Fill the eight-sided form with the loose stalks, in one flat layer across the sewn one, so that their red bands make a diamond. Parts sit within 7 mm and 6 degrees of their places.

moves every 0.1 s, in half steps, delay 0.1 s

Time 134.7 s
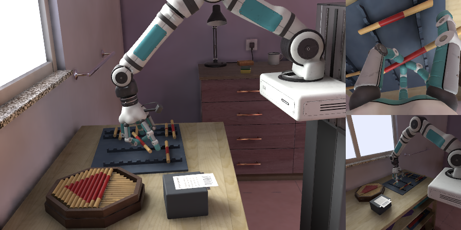C518 R466635575517599501410516459010t500487632i596469642m508511632r492511632l403468641e532505576

R491472445493438510500
R489480438495438511500
R487488436495436511500
R489494437497436512500
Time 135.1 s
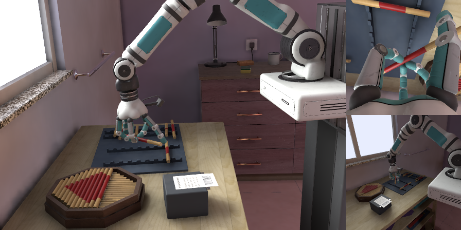C518 R464629564507600502438506422010t500487632i596469642m508511632r492511632l405469642e536500570

R487496436499436512500
R487496436501436513500
R487496436501438513500
R489498437502438513500
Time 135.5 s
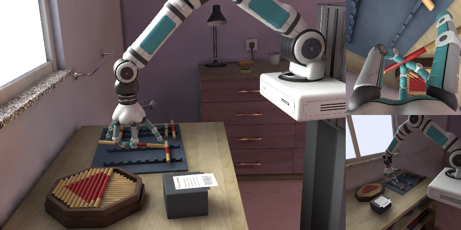C518 R460628549498600503481502402010t500487632i596469642m508511632r492511632l405469642e538499564

R489498437505436512500t500501500m499497498
R489498437505436512500
R487498436507438512500
R487498436509438511500
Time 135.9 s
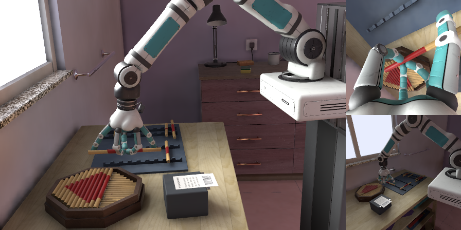C518 R457628537489599503522505403010t500487632i596469642m508511632r492511632l405469642e539500557

R487500436511438512500
R487500436511438512500
R489502438513438512500
R487506438513438512500
